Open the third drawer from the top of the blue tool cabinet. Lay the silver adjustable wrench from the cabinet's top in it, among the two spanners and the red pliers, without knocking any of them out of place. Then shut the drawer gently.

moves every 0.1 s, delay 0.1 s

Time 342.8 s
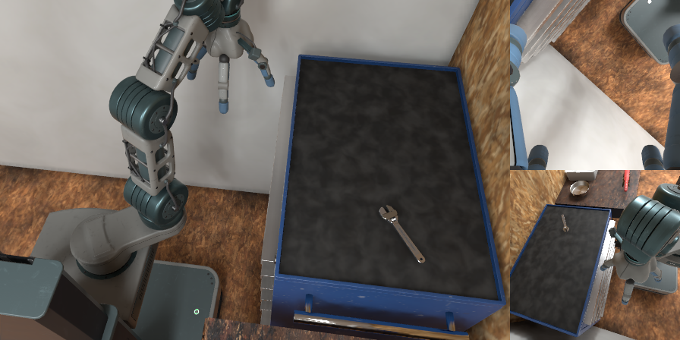C556 R487676434500600500401500512160t500407658i593500658m500593658r407500658e450649385

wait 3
R500501500e498493496
Re497488493
Re496486492
Re496485492
Re496483492
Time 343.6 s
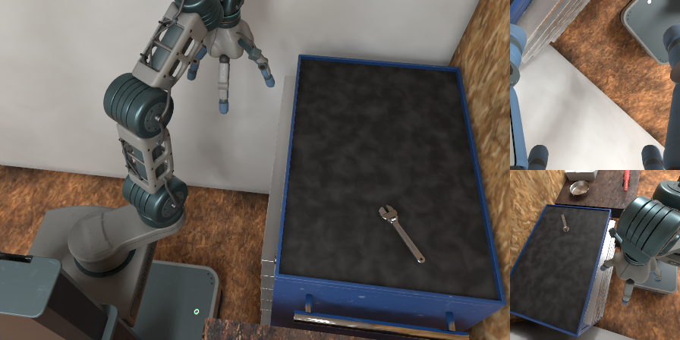C556 R487676434500600500401500512160t500407658i593500658m500593658r407500658e449643382

Re496481491
Re496479491
Re497478492
Re497478492
Re497478493
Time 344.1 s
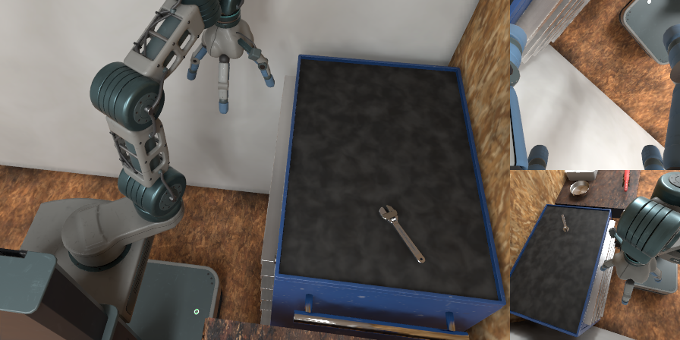C556 R487676434500600500401500512160t500407658i593500658m500593658r407500658e447635379

Re498478494
Re498478495
Re498478495
Re499478496
Re499479497
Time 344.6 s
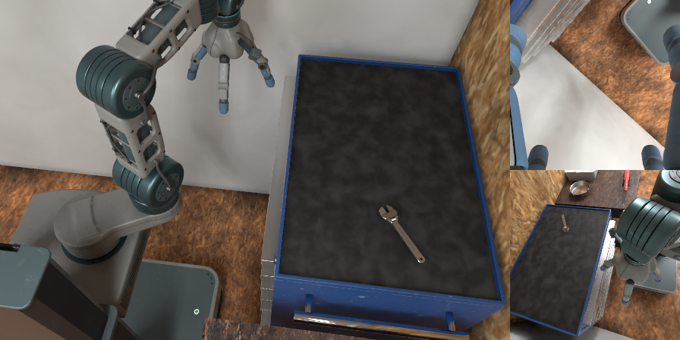C556 R487676434500600500401500512160t500407658i593500658m500593658r407500658e446621376

R500499500e499482497
Re500485498
Re500488498
hold
Re500494499
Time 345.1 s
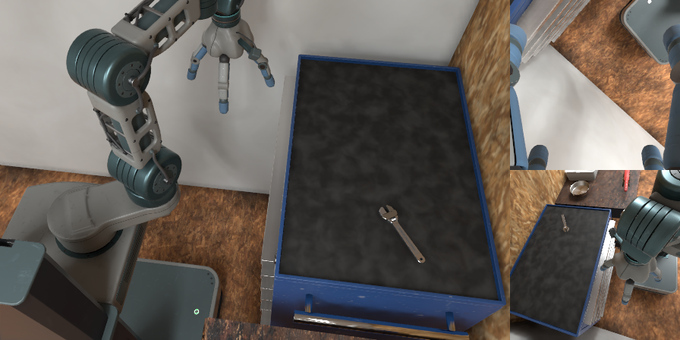C556 R487676434500600500401500512160t500407658i593500658m500593658r407500658e446614375

hold
hold
hold
hold
R500506502501501499500t500506500i494500500m500494500r506500500
R501515504502503497500t500512500i488500500m500488500r512500500
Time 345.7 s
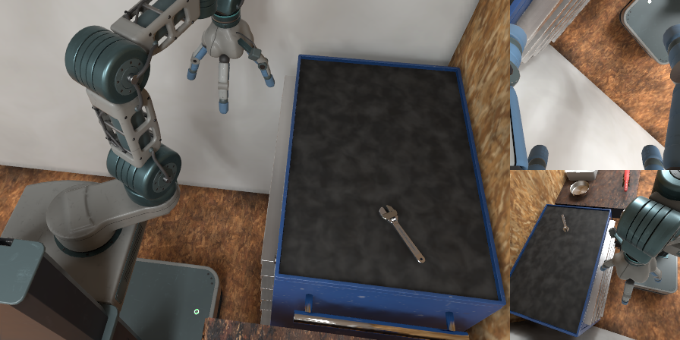C556 R487676434500600500401500512160t500407658i593500658m500593658r407500658e446613375

R502527507503506494500t500512500
R503536509503508490500t500511499i489500499m500489499r511500499
R504543511502510487500t500511500i489500500m500489500r511500500
R504547511501511485500t500511500i489500500m500489500r511500500
R504547510500511484500t500512500i488500500m500488500r512500500
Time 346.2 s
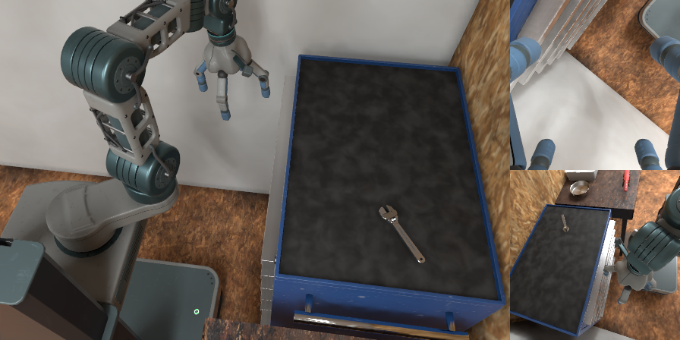C556 R489694438515599503404514526132t500425658i576500658m500576658r424500658e444613377

R504545509500511483500t500511500i489500500m500489500r511500500
R503544508500511482500t500511500i489500500m500489500r511500500
R503543507500510482500t500512500i489500500m500489500r511500500
R502541505500510483500t500512500i489500500m500489500r511500500
R502541504500509483500t500512500i488500500m500488500r512500500
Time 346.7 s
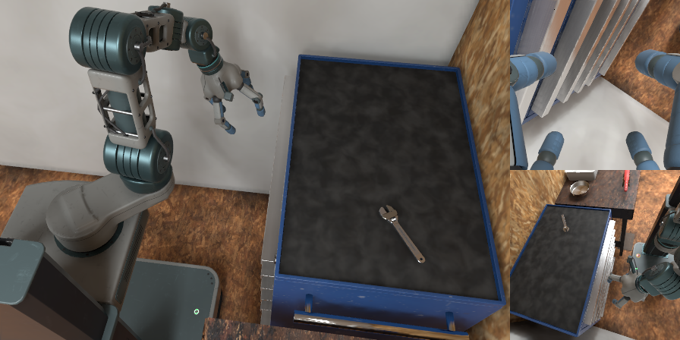C556 R492717442544590496419541543099t500443658i561500658m500561658r439500658e443614397

R503541501500509482500t500512500i488500500m500488500r512500500
R503540499501508482500t500506500i488500500m500488500r512500500
R504539497502508482500t500505500i494500500m500494500r506500500
R504540495503507482500t500504500i494500500m500494500r506500500
R505541492504506481500t500504499i495500499m500495499r505500499
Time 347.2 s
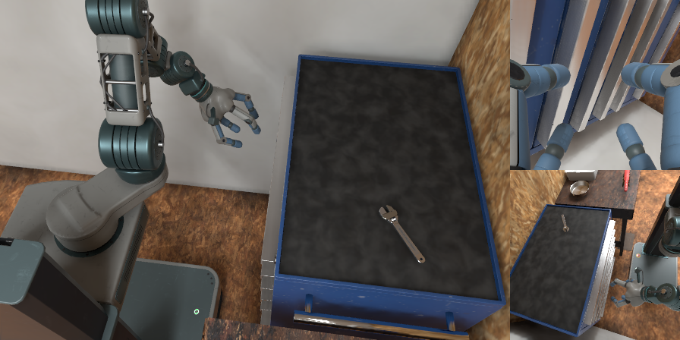C556 R495737441568572488443562554072t500455658i546500658m500546658r454500658e436629432

R506540489505506481500t500510497i485500496m500485496r515500496
R507540486506505482500t500503499i495500499m500495499r505500499
R508540484506505482500t500498501i501500501m500501501r499500501e476582534
R510539482506504482500e479586522
R512538480507503482500i504500501m500504501r496500501
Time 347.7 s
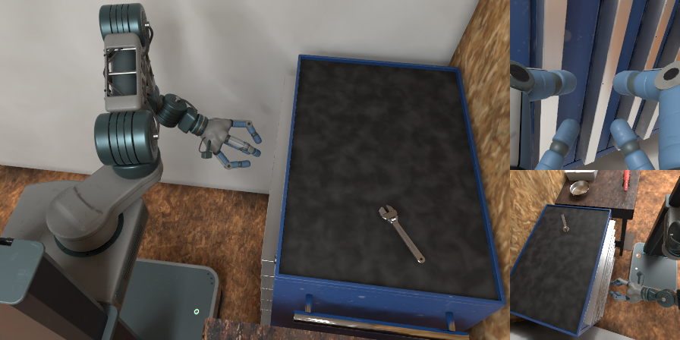C556 R499755436585550486468571563057t500461656i538500656m500538656r462500656e426659454

R512534481507501485500t500499500
R512527482507501487500
R510519486505500491500
R507513491503500494500
R503506496
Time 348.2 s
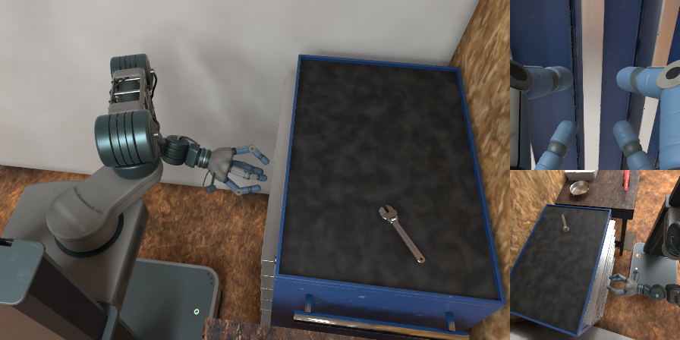C556 R505770427595527488490569572065t500458657i542500657m500542657r458500657e422697454

hold
hold
R505499499
R510499497
R515499496
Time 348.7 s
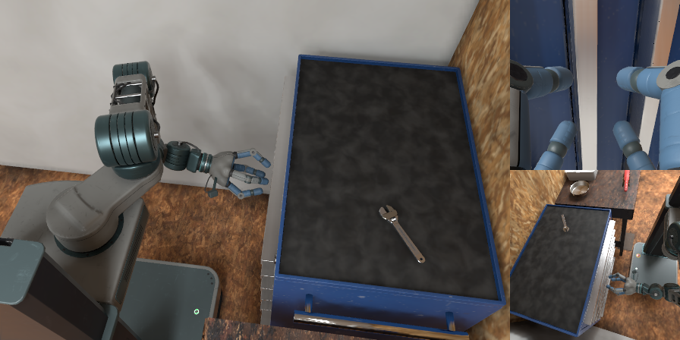C556 R507771426596526488491568572065t500458657i542500657m500542657r458500657e425698453

R517499496
R517499497
R517499498
R514500499t500505499i491500498m500491498r509500498
R511500498t500503500i497500500m500497500r503500500
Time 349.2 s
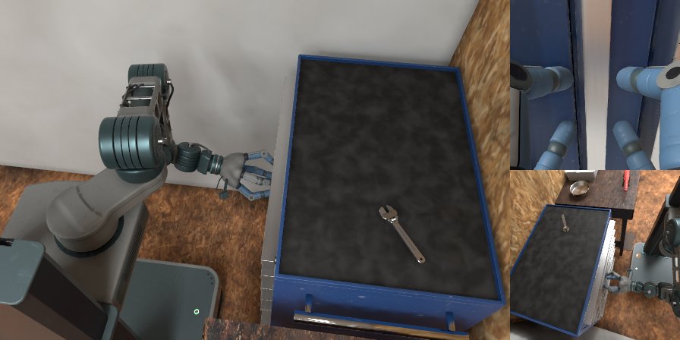C556 R515771424596526488491568572065t500458657i542500657m500542657r458500657e434698452

R506500499t500508498i488500497m500488497r512500497
Rt500499501i501500501m500501501r499500501
Rt500499501i503500501m500502501r498500501
Rt500503501i498500501m500498501r502500501
Rt500511501i490500501m500490501r510500501
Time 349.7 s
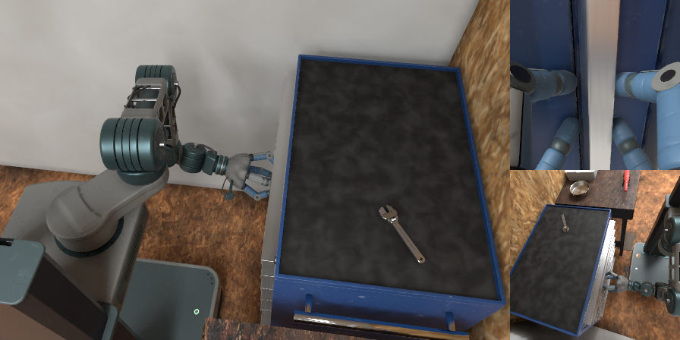C556 R518771424596526488491568572055t500462657i537500657m500537657r463500657e437698451

Rt500512500
Rt500511500i489500500m500489500r511500500
Rt500503497i492500496m500492496r507500496
Rt500510493i480500488m500480488r519500489
Rt500514491i474500485m500474485r524500486
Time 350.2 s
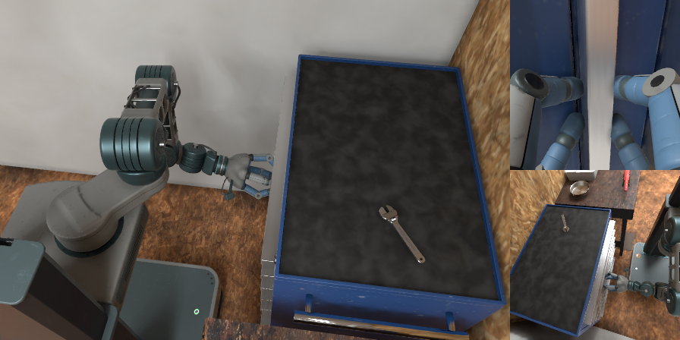C556 R518771424596526488491568572037t500473657i529500658m500529658r473500657e437698451

Rt500517491i471500483m500471483r527500484
Rt500518491i468500481m500468481r531500481
Rt500521489i465500477m500465477r534500478
hold
hold
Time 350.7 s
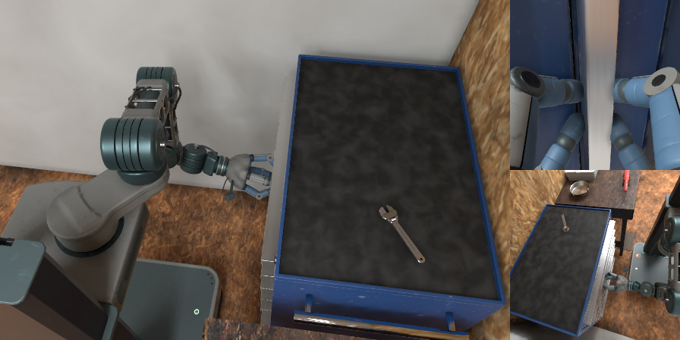C556 R518771424596525488491568572031t500475655i525500656m500526656r475500655e438699450

R492498501i466500478
R486498502
R477498502
R470498503
R461498504
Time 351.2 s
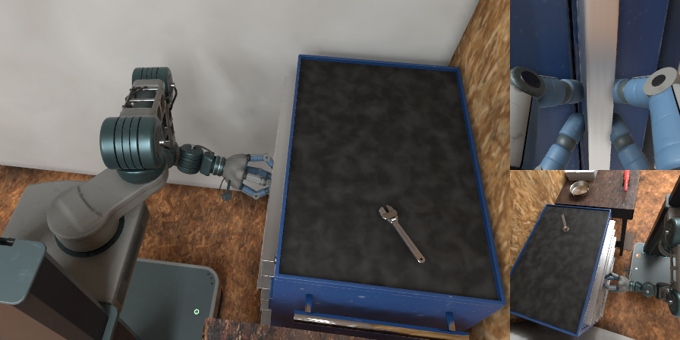C556 R513771424596524488492569572031t500475654i525500655m500525655r475500655e428700452

R456498505
R449498506
R445498507e434486498
R443498507
R443498507
